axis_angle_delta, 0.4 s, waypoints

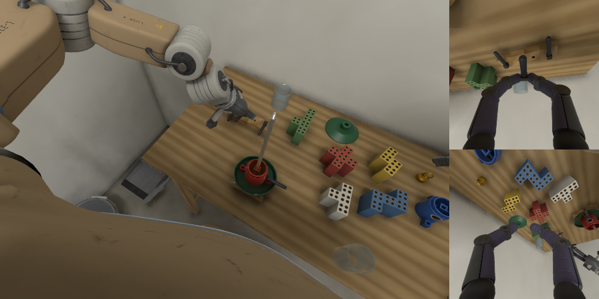R 423 -298 231, 27 22 -94, -65 76 0, 20, tips 0 -19 146, 0 18 146. L 488 133 97, 54 -21 -81, 37 93 1, 7, tips 0 13 146, 0 -11 146. Base. Head 23 60. Camera 80 25 591, 46 20 -87, 39 -92 0

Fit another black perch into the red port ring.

right position: 0.0 0.0 0.0; rotation: -0.32 0.66 0.68 0.4; gripper: 1.9; thumb: 0.0 0.1 0.0; index: 0.0 0.0 0.0
left position: -7.8 -2.6 0.8; rotation: 0.01 0.03 -1.00 41.5; gripper: 0.0; thumb: 0.0 -1.2 -0.5; index: 0.0 1.9 -0.9
base: 0.0 0.0 -0.1
head: -0.3 -0.5
